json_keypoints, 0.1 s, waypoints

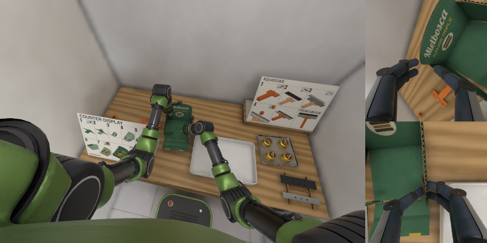R 548 63 72, 35 4 -94, 10 -99 0, 2, tips 0 -11 144, 12 8 145, -12 8 143. L 654 215 172, 60 10 -79, -73 -32 -60, 30, tips 0 24 146, 12 -23 147, -12 -23 147. Base. Head 12 58. Camera 101 15 922, 52 11 -85, 21 -98 0
{"right": {"points": [505.8, 58.4, 183.8, 546.8, 73.9, 71.6, 549.0, 52.3, 71.5], "thumb": [0.0, -10.7, 143.9], "index": [11.5, 8.4, 145.4], "middle": [-11.5, 8.0, 143.4]}, "left": {"points": [581.3, 202.9, 266.7, 635.2, 206.6, 156.6, 672.0, 222.6, 186.6], "thumb": [0.0, 24.2, 145.5], "index": [11.5, -23.0, 146.6], "middle": [-11.5, -23.0, 146.7]}, "base": [0.0, 0.0, 0.000], "head": [0.207, 1.011]}

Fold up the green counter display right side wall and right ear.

{"right": {"points": [497.7, 56.9, 166.8, 539.2, 71.7, 54.7, 541.2, 51.8, 54.7], "thumb": [0.0, -2.6, 140.8], "index": [11.5, 1.9, 142.5], "middle": [-11.5, -2.1, 138.3]}, "left": {"points": [610.3, 218.9, 268.7, 663.7, 210.8, 158.7, 702.9, 218.5, 188.4], "thumb": [0.0, 24.0, 145.1], "index": [11.5, -22.9, 146.6], "middle": [-11.5, -23.3, 146.8]}, "head": [0.197, 1.012]}
